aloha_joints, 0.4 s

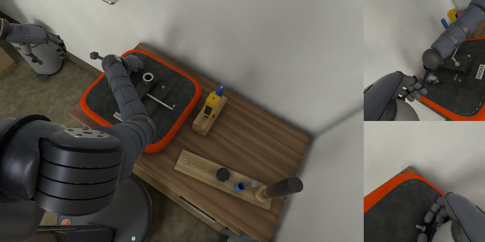R joints 30 3 -45 63 -13 -62 62, 614 -65 62, 6 -2 -100, 97 -25 6, 10, tips 18 29 106, 18 65 107, 6 43 74, -10 40 66, -21 39 59. L joints 21 39 -23 125 60 -77 -11, 441 131 300, 6 -9 -99, -54 84 -10, 61, tips 15 -9 125, 21 -85 126, 4 -85 125, -12 -86 122, -27 -88 109. Torso joints 839. Base. Camera 22 -361 902, 43 3 -90, 19 -98 6
[0.359, 0.684, -0.407, 2.185, 1.048, -1.348, -0.194, 0.64, 0.015, -0.009, 0.125, 0.021, -0.085, 0.126, 0.004, -0.085, 0.125, -0.012, -0.086, 0.122, -0.027, -0.088, 0.109, 0.528, 0.052, -0.777, 1.095, -0.223, -1.074, 1.091, 0.11, 0.018, 0.029, 0.106, 0.018, 0.065, 0.107, 0.006, 0.043, 0.074, -0.010, 0.040, 0.066, -0.021, 0.039, 0.059, 0.839, 0.000, 0.000, 0.000]

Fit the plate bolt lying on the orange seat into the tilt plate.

[0.361, 0.684, -0.407, 2.184, 1.049, -1.348, -0.195, 0.64, 0.015, -0.009, 0.125, 0.021, -0.086, 0.126, 0.004, -0.085, 0.125, -0.012, -0.086, 0.122, -0.027, -0.088, 0.109, 0.529, 0.048, -0.776, 1.083, -0.224, -1.065, 1.094, 0.05, 0.017, 0.034, 0.106, 0.018, 0.061, 0.107, 0.006, 0.044, 0.074, -0.010, 0.040, 0.066, -0.021, 0.039, 0.060, 0.839, 0.000, 0.000, 0.000]
